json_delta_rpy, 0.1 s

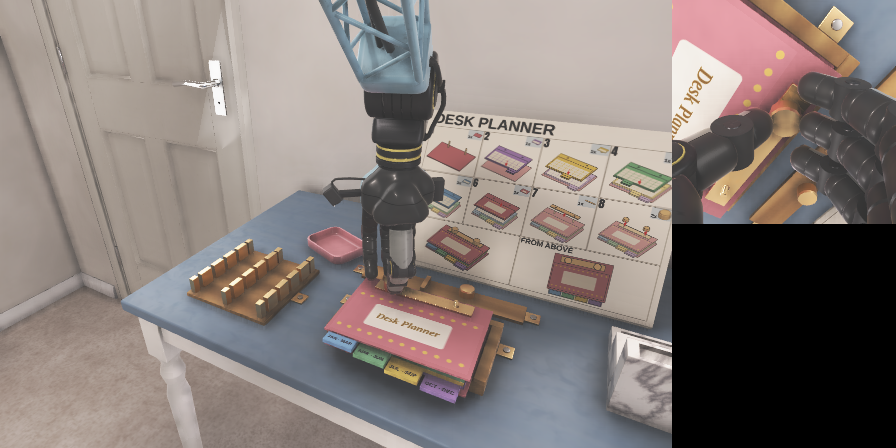R 769 -237 83, 0 0 -100, 73 68 0, 18, tips 0 -20 175, 30 18 178, 0 21 178, -30 17 177. Base. Camera 293 -522 450, 68 57 -46, 63 -77 -2

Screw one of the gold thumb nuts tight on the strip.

{"arm": {"position": {"x": -0.3, "y": 1.6, "z": -0.5}, "rotation": {"roll": 0.3, "pitch": -0.2, "yaw": -9.0}, "grip": 0.02}}
